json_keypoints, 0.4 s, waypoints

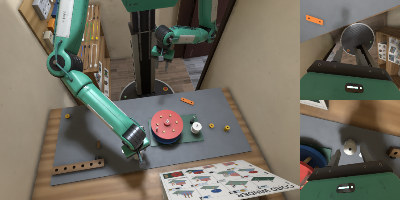R 647 -200 69, 0 1 -100, 30 -95 -1, 64. L 245 28 182, 0 0 -100, -55 -83 0, 44. Base. Camera 878 -198 851, -54 14 -83, 24 97 0
{"right": {"points": [647.5, -201.0, 188.6, 634.6, -160.3, 68.9, 659.6, -240.3, 68.3]}, "left": {"points": [244.9, 28.0, 301.7, 227.7, 1.6, 181.6, 262.9, 54.5, 181.7]}, "base": [0.0, 0.0, 0.000]}

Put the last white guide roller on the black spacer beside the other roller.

{"right": {"points": [646.5, -201.1, 164.7, 634.1, -160.4, 45.0, 659.3, -240.3, 44.5]}, "left": {"points": [244.9, 28.2, 301.6, 227.7, 1.7, 181.6, 262.9, 54.6, 181.7]}, "base": [-0.1, 0.1, 0.000]}
